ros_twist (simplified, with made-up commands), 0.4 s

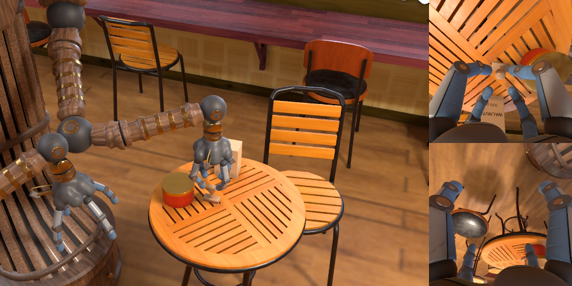R 495 -103 738, 18 10 -98, -1 99 10, 195, tips 0 -110 179, 109 0 179, 0 109 179, -109 0 179. L 670 284 737, 0 -1 -100, -28 -96 1, 56, tips 0 38 178, 38 0 178, 0 -38 178, -39 0 178. Camera 1440 -724 1841, -48 64 -60, 79 61 1

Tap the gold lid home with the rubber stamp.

right_twist: {linear: {x: 0.000, y: 0.000, z: 0.000}, angular: {x: 0.00, y: 0.00, z: 0.00}}
right_gripper: {position: 0.195}
right_thumb: {thumb_x: 0.000, thumb_y: 0.000, thumb_z: 0.000}
right_index: {index_x: 0.000, index_y: 0.000, index_z: 0.000}
right_middle: {middle_x: 0.000, middle_y: 0.000, middle_z: 0.000}
right_ring: {ring_x: 0.000, ring_y: 0.000, ring_z: 0.000}
left_twist: {linear: {x: 0.001, y: -0.001, z: -0.004}, angular: {x: 0.00, y: 0.00, z: 0.00}}
left_gripper: {position: 0.045}
left_thumb: {thumb_x: 0.000, thumb_y: -0.015, thumb_z: -0.005}
left_index: {index_x: -0.022, index_y: 0.000, index_z: -0.007}
left_middle: {middle_x: 0.000, middle_y: 0.021, middle_z: -0.006}
left_ring: {ring_x: 0.022, ring_y: 0.000, ring_z: -0.007}
